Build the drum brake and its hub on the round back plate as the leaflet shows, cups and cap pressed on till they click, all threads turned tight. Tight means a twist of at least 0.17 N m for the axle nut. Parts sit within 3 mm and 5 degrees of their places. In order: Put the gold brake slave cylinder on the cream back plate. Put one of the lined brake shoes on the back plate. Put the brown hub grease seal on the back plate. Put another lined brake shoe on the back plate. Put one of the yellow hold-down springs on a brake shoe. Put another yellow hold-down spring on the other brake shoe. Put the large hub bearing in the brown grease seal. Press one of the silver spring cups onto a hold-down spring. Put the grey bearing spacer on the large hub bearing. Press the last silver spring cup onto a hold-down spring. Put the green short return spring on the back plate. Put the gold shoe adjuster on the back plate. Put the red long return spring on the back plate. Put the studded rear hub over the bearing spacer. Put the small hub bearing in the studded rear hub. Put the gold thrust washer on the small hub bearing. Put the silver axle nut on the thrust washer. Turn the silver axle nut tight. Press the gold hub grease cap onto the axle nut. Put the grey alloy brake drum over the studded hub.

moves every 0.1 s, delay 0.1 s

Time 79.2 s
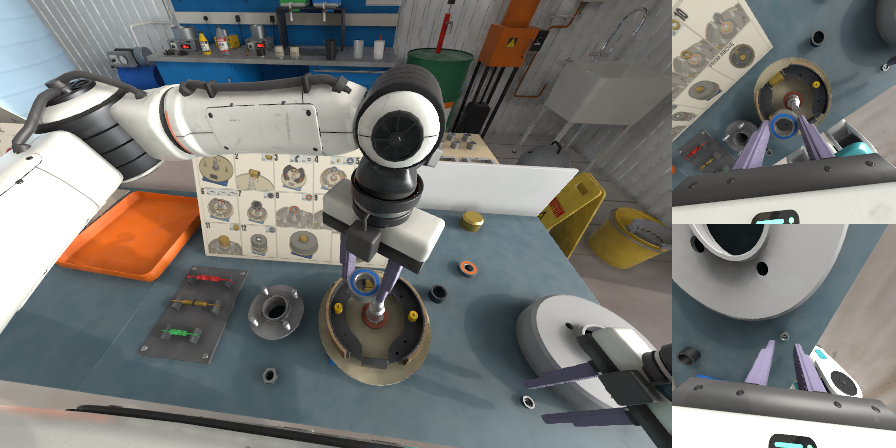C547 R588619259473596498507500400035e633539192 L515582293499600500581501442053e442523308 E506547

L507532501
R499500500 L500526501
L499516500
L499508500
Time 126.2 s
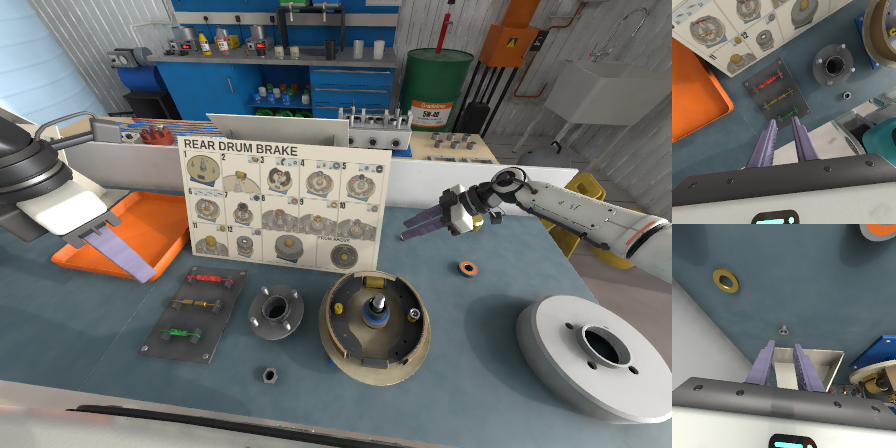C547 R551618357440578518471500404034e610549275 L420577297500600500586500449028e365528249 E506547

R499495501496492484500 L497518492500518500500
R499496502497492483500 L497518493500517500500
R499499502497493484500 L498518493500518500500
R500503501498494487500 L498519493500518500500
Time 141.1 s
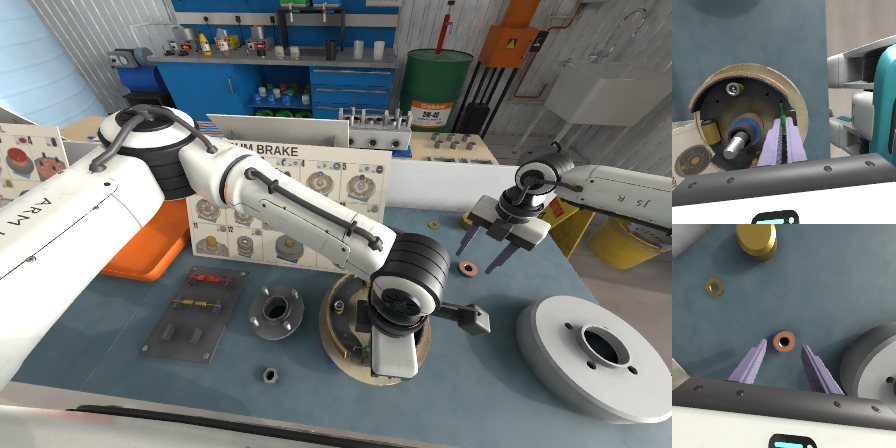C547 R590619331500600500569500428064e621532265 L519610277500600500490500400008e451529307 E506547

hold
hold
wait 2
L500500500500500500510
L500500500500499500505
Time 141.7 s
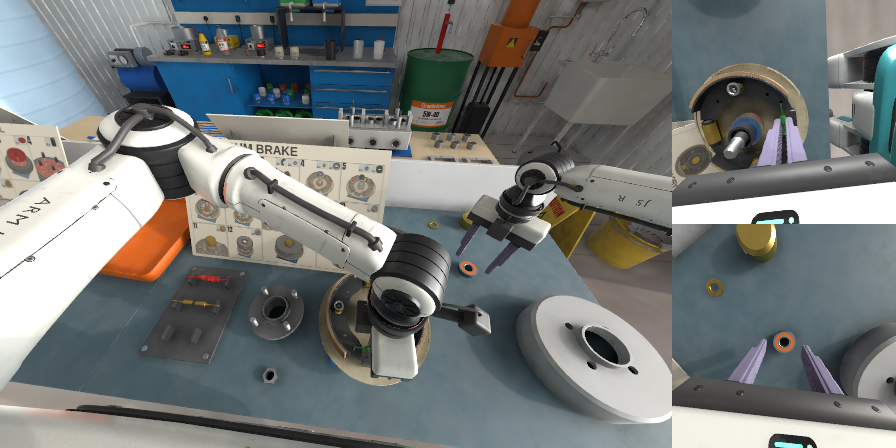C547 R590619330500600500570500428064e621532265 L519610277500600500490500400008e451528307 E506547

hold
L500500500500500500500
L500498500
L500493500
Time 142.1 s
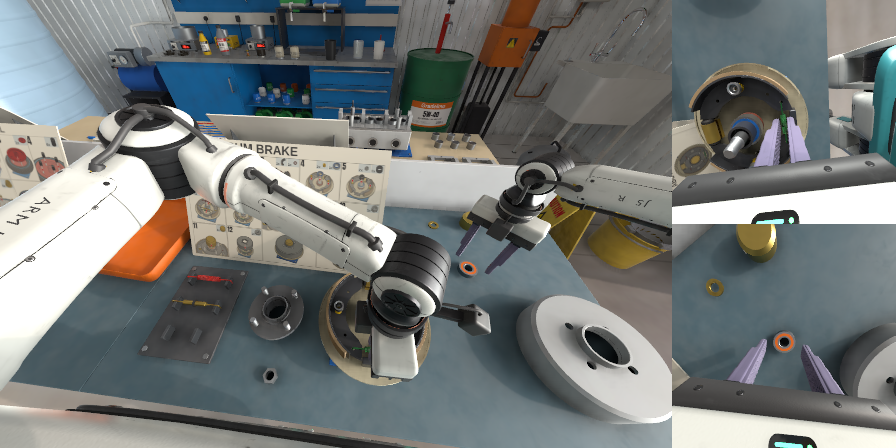C547 R590619330500600500569500428064e621532265 L518610277500600500491500400013e451529307 E506547

L498486501500500500515
L489480503
L478479506
L465483510
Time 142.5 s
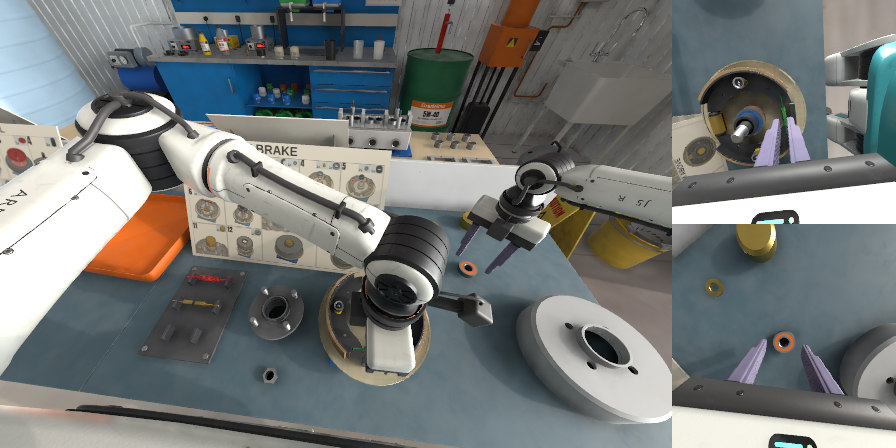C547 R590619330500600500569500428064e621532265 L515603278500600500491500400013e448526307 E506547

L455489512
L452494514
L451497514e444497490
L451500514e446496485
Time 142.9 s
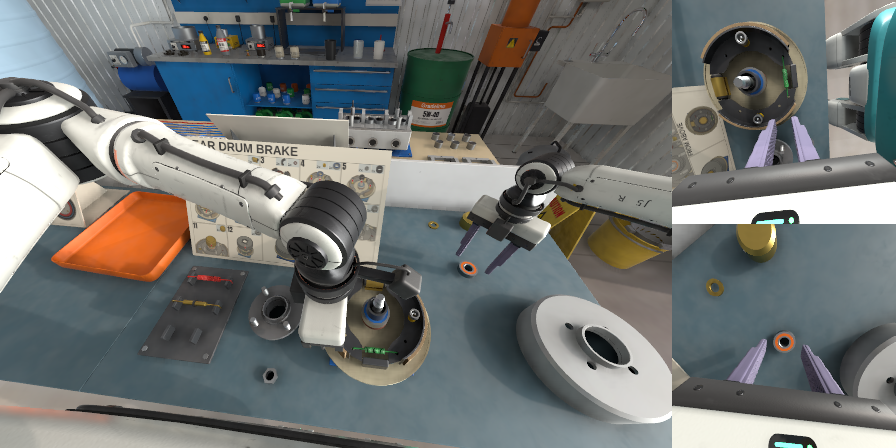C547 R590619330500600500570500428064e621532265 L496599283501600500491500400028e428523307 E506547

L451502514
L451503514
L451502514
L451502514
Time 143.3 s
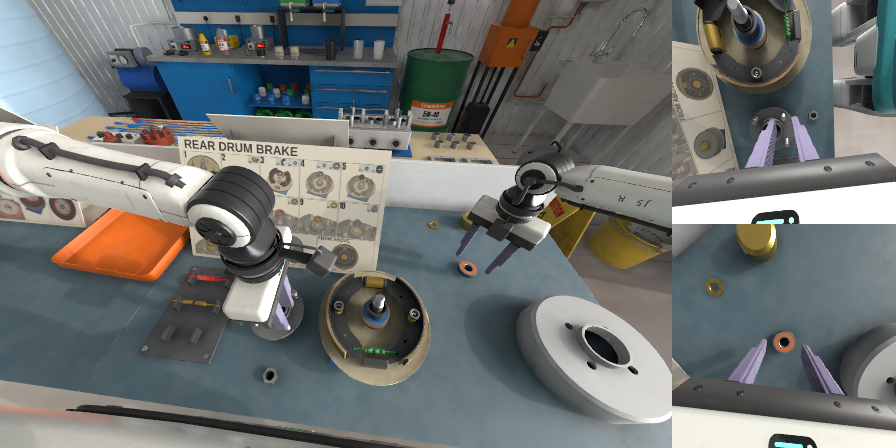C547 R590619330500600500569500428064e621532265 L474600289501600500491500400028e402523298 E506547

L451503514
L451504514
L451504514
L451505514
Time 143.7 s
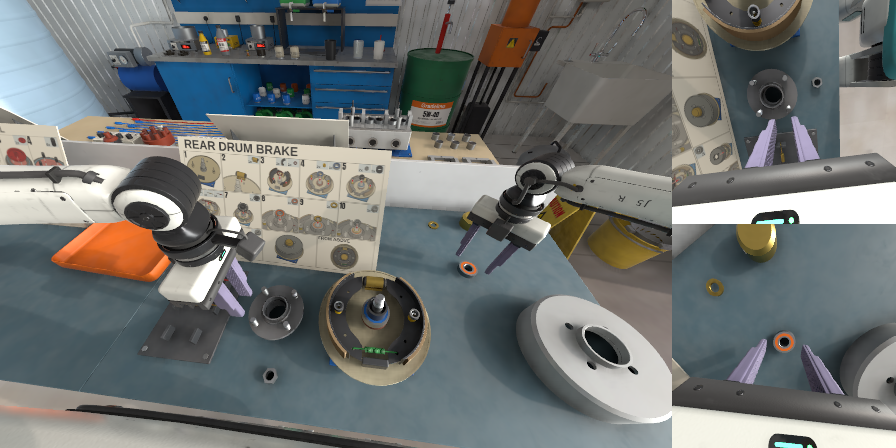C547 R590619330500600500569500428064e621532265 L453601295501600500491500400028e381526281 E506547

L452508514
L453511513
L456515512
L466519510
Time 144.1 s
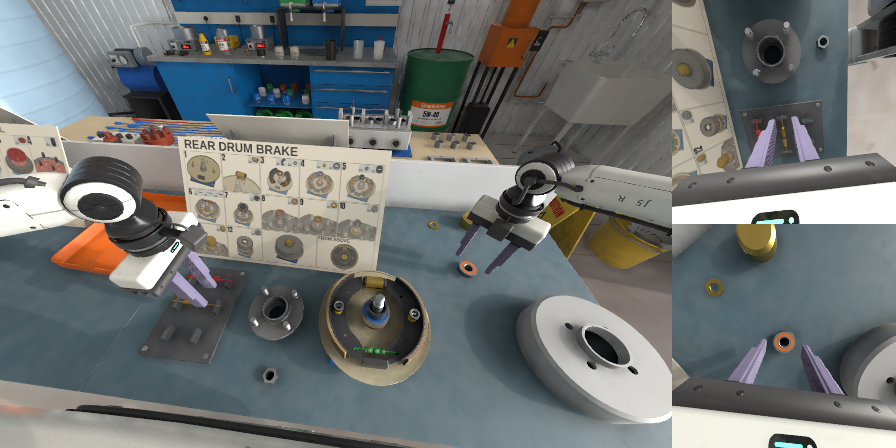C547 R590619330500600500569500428064e621532265 L432605301501600500491500400028e369530262 E506547

L478521507
L490518503
L497512501
L500506501
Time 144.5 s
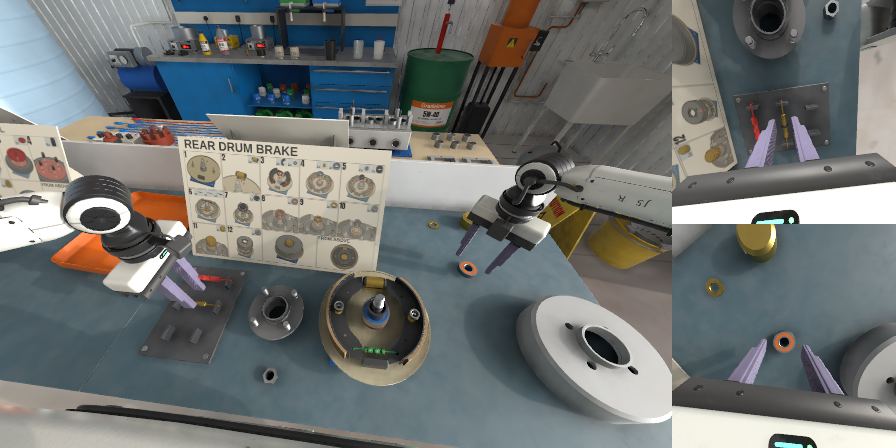C547 R590619330500600500569500428064e621532265 L423613303500600500490500400028e367532256 E506547

L500502500
hold
L500500500
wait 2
L500505500500501500500
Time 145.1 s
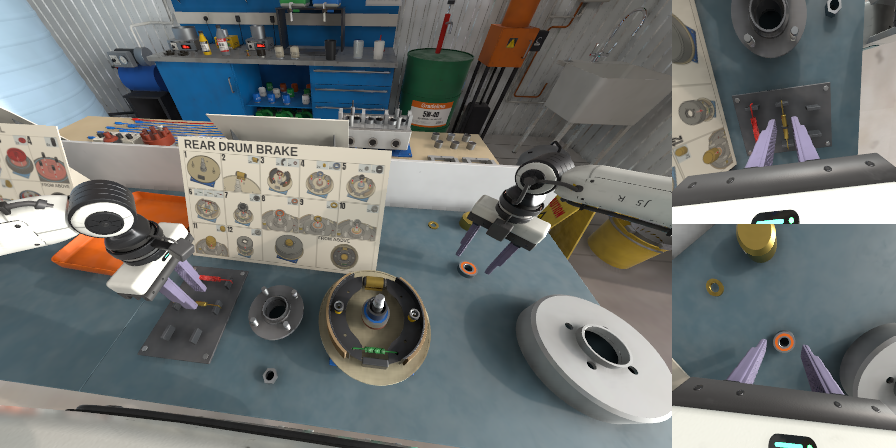C547 R590619330500600500569500428064e621532265 L423614304500600500491500400028e367533256 E506547

L501510500
L501515500e501500505
L500518500e501499505
L500515500
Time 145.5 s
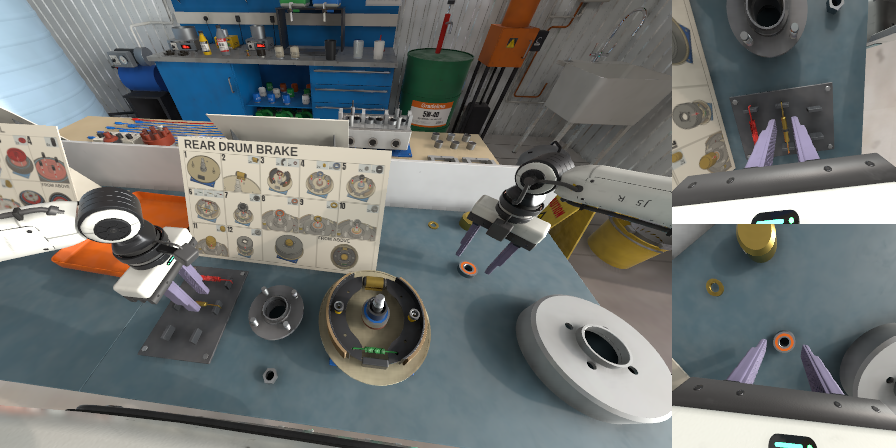C547 R590619330500600500570500428064e621532265 L424618304500600500490500401028e367533257 E506547

L501510500500501500500
L500505500
L500502500
hold
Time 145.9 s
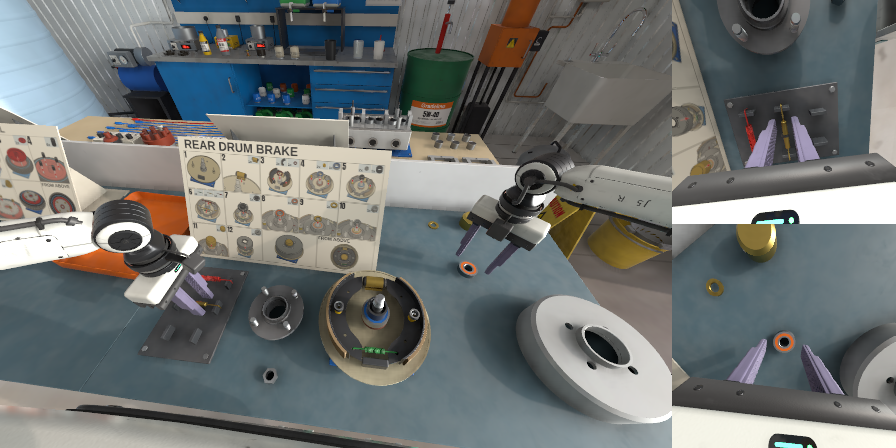C547 R590619330500600500570500428064e621532265 L424623304500600500489500401028e368533259 E506547

hold
L500500500500500500471
hold
hold
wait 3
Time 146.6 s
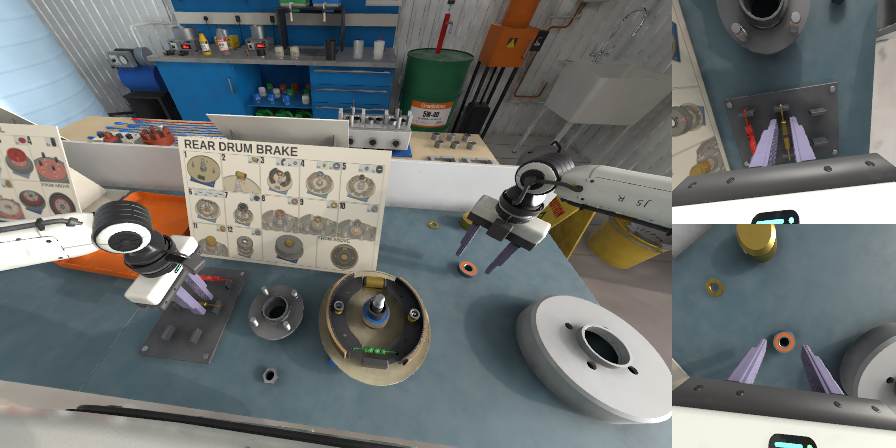C547 R590619330500600500569500428064e621532265 L424623304500600500489500401012e368533259 E506547

L500499500
L500493500
L501486500
L503476499
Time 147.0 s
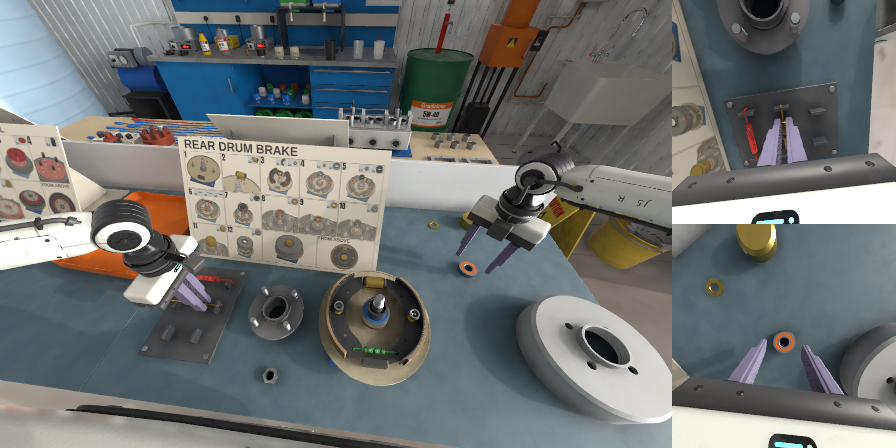C547 R590619330500600500569500428064e621532265 L424622304500600500489500401008e368533258 E506547

L507468498
L519464496
L533464493
L541469491
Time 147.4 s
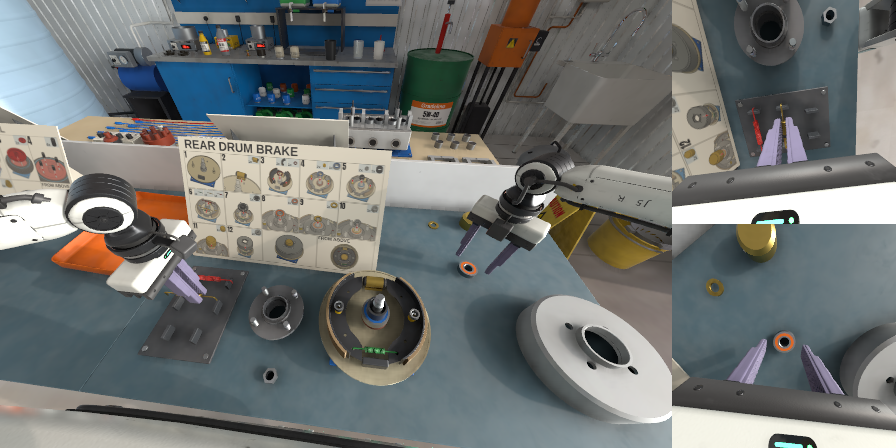C547 R590619330500600500569500428064e621532265 L428609303500600500489500401008e368531259 E506547

L545475490e520486537
L548480490e526485541
L550484489e531485542
L551486489
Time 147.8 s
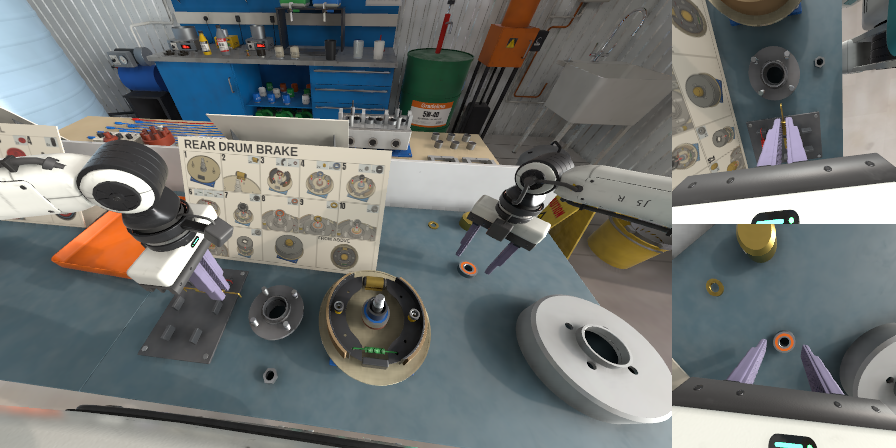C547 R590619330500600500569500428064e621532265 L447597299499600500489500401008e377525275 E506547

L551487489
L552489488
L552491489500499499500
L552492489e552488528
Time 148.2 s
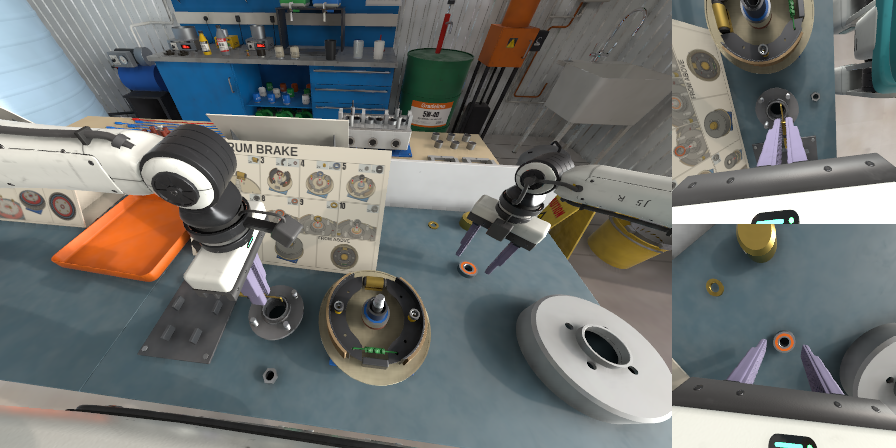C547 R590619330500600500569500428064e621532265 L470592293499600500489500401008e395519293 E506547

L552493488e553486522
L552495489
L552497489
L552501489
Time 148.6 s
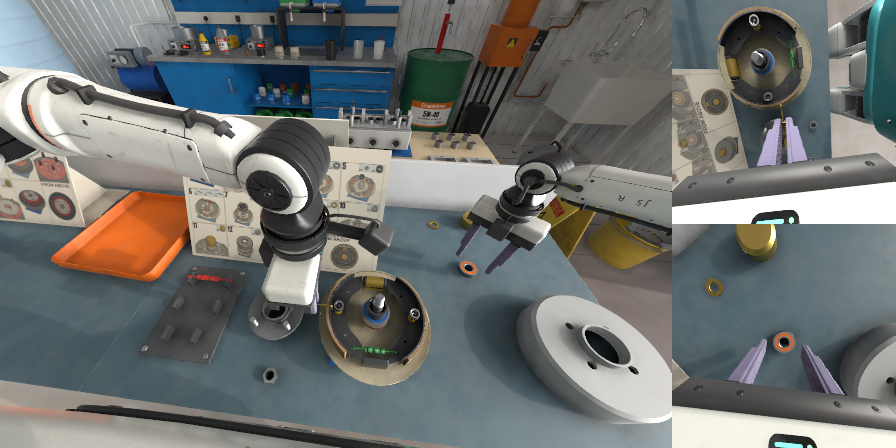C547 R590618330500600500569500428064e621532265 L493589288499600500490500401008e420514303 E506547

L551507489
L549515490
L543523491e545511500
L530529493e532513499
